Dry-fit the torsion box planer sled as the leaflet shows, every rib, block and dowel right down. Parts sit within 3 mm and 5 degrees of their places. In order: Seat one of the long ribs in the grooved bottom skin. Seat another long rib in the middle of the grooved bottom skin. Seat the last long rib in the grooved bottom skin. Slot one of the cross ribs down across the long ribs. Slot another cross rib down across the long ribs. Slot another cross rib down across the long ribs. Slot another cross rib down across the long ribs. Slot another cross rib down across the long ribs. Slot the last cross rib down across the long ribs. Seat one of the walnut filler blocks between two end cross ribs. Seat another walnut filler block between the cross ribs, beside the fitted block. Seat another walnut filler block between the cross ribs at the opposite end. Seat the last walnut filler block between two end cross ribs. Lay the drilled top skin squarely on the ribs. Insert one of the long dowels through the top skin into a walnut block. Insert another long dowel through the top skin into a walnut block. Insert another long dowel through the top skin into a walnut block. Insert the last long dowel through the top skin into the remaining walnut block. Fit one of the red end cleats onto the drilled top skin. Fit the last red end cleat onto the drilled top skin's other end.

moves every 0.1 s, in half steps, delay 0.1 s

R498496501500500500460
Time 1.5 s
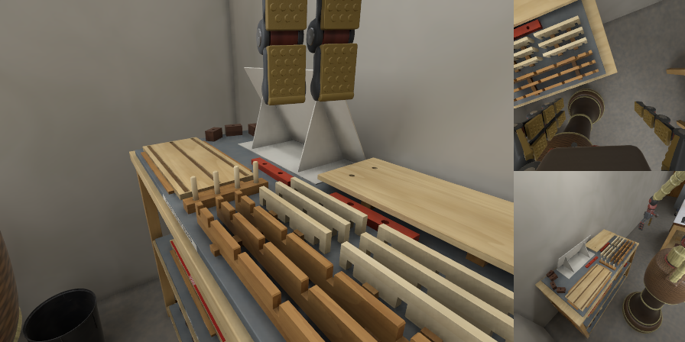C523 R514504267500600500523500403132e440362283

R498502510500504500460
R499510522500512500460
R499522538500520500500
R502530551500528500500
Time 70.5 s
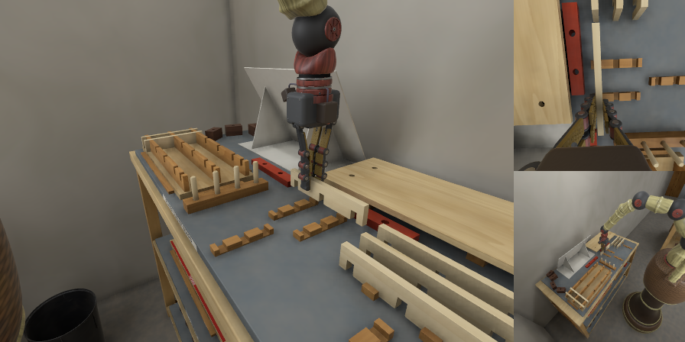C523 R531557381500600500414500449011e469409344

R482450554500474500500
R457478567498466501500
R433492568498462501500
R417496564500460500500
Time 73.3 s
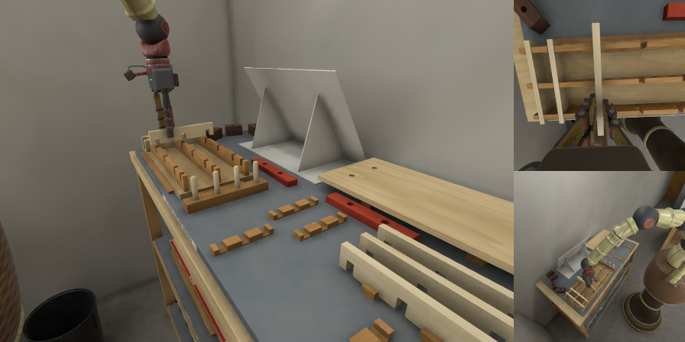C523 R437549458500600500550500414011e415406384

R497502497
R496508495501498497500
R496512495
R497512497
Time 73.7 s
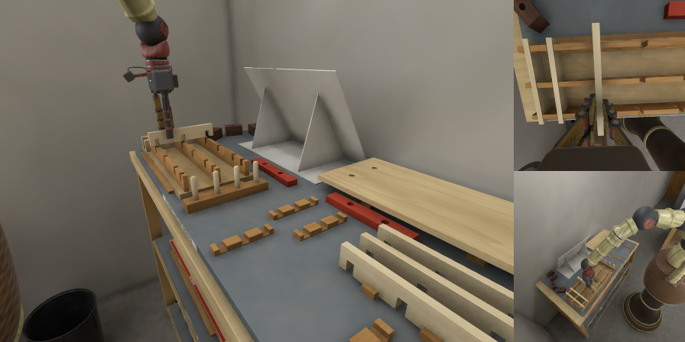C523 R436550457501600500551500414011e414407384

R499518498
R499524498
R499526498
R498526496
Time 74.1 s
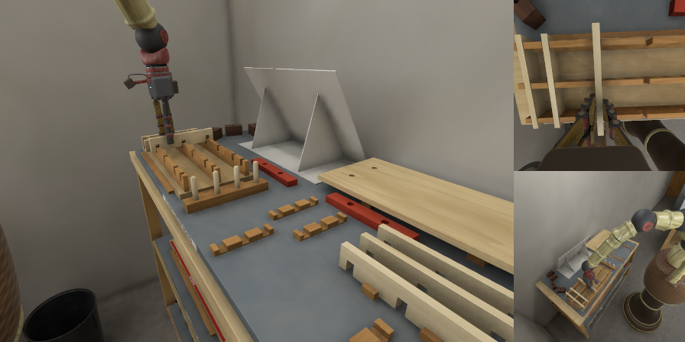C523 R436555457501600500551499414011e415410386

R498524496
R498524496
hold
R498500496
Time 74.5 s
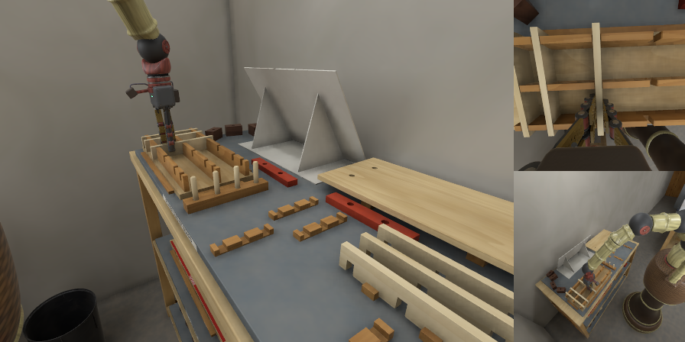C523 R436561457501600500551499414011e415415387

R498500496
hold
R499496498
hold
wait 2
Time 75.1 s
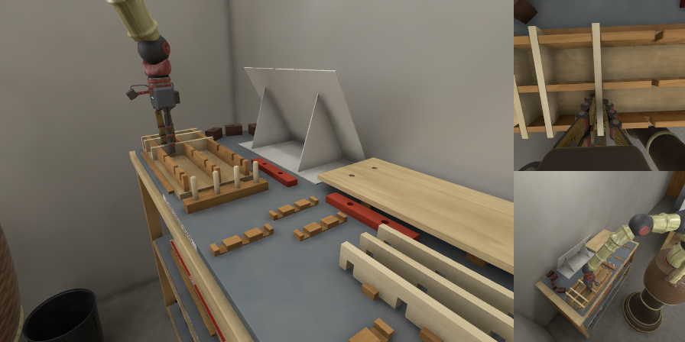C523 R436561457501600500551500414011e415415388

R498496496500500500515
hold
hold
hold
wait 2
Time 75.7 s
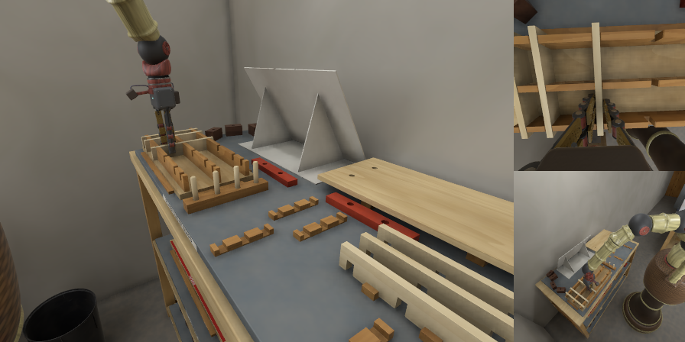C523 R436561457501600500551499414021e415415387

hold
hold
R499476498
R500454496
R508426488502504499500
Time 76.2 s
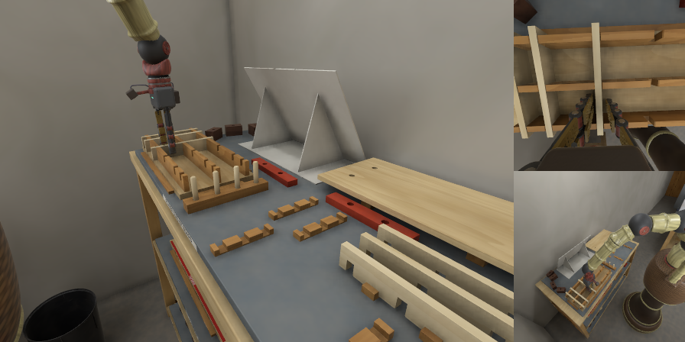C523 R436560457501600500551499414026e415414387

R517418469500510500500
R538430447500518500500
R556458424498524501500
R565484413498528501500
